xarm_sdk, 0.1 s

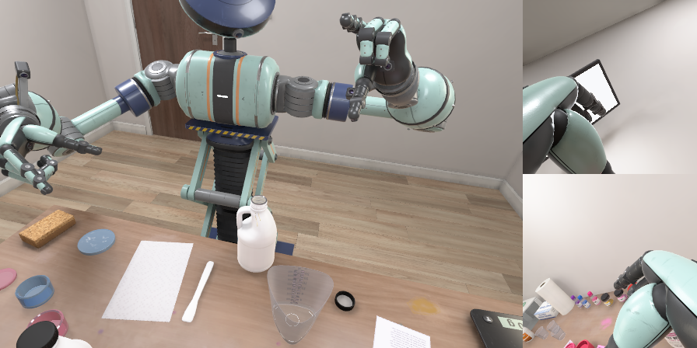R 620 -70 1094, -10 93 -35, 99 10 -1, 72, tips 15 -12 123, 15 106 124, 6 44 74, -10 40 66. L 542 328 1267, 93 -32 -20, -11 27 -96, 72, tips 15 12 123, 15 -106 124, 6 -44 74, -10 -40 66. Camera 943 304 1348, -83 -17 -53, -23 97 5
right.set_servo_cartesian([620.0, -69.8, 1093.8, -179.0, -69.5, 94.8])
right.set_gripper_position(636)
right.move_thumb(15.1, -12.3, 123.0)
right.move_index(15.4, 105.5, 123.8)
right.move_middle(6.0, 43.6, 74.4)
right.move_ring(-10.0, 40.2, 66.0)
left.set_servo_cartesian([542.0, 328.0, 1266.5, -101.6, 12.5, -111.6])
left.set_gripper_position(636)
left.move_thumb(15.1, 12.3, 123.0)
left.move_index(15.4, -105.5, 123.8)
left.move_middle(6.0, -43.5, 74.4)
left.move_ring(-10.1, -39.8, 66.3)

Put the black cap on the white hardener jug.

right.set_servo_cartesian([619.9, -69.8, 1093.9, -179.3, -69.4, 95.1])
right.set_gripper_position(635)
right.move_thumb(14.9, -12.0, 123.1)
right.move_index(15.6, 105.6, 124.2)
right.move_middle(6.0, 43.6, 74.3)
right.move_ring(-10.1, 40.0, 66.4)
left.set_servo_cartesian([539.2, 321.0, 1217.1, -109.9, 27.6, -117.6])
left.set_gripper_position(633)
left.move_thumb(15.0, 11.9, 123.1)
left.move_index(15.6, -105.6, 124.2)
left.move_middle(6.0, -43.5, 74.2)
left.move_ring(-10.1, -39.8, 66.2)
